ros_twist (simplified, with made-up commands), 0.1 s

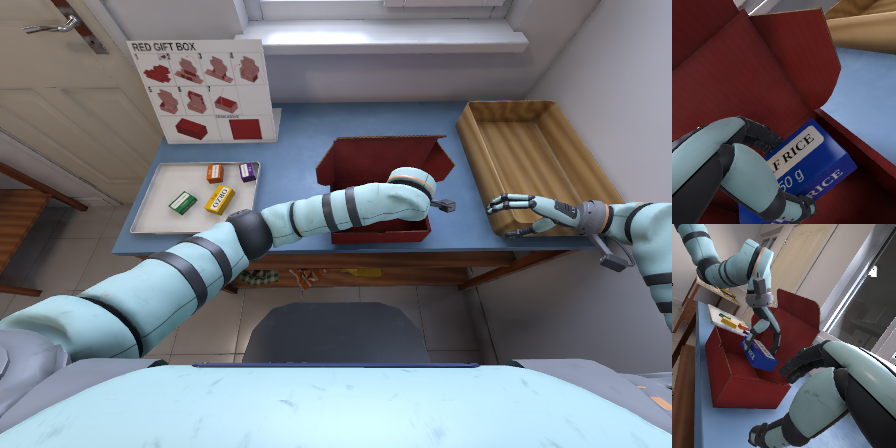R 350 -363 904, 6 54 -84, 58 67 47, 59, tips 13 3 104, 18 75 105, 4 76 105. L 433 -158 864, 1 -17 -99, -100 -2 -1, 51, tips 12 -7 104, 18 -71 105, 3 -72 105. Base. Head 0 56. Camera 129 -3 1342, 44 0 -90, 0 -100 0

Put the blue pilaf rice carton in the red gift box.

right_twist: {linear: {x: 0.000, y: 0.000, z: 0.000}, angular: {x: 0.00, y: 0.00, z: 0.00}}
right_gripper: {position: 0.059}
right_thumb: {thumb_x: 0.000, thumb_y: 0.000, thumb_z: 0.000}
right_index: {index_x: 0.000, index_y: 0.000, index_z: 0.000}
right_middle: {middle_x: 0.000, middle_y: 0.000, middle_z: 0.000}
left_twist: {linear: {x: 0.006, y: -0.005, z: -0.128}, angular: {x: 0.00, y: 0.00, z: 0.00}}
left_gripper: {position: 0.037}
left_thumb: {thumb_x: 0.000, thumb_y: 0.000, thumb_z: 0.000}
left_index: {index_x: 0.000, index_y: 0.000, index_z: 0.000}
left_middle: {middle_x: 0.000, middle_y: 0.000, middle_z: 0.000}
cmd_vel: {linear: {x: 0.000, y: 0.000}, angular: {z: 0.00}}
head: {pan: 0.00, tilt: 0.00}
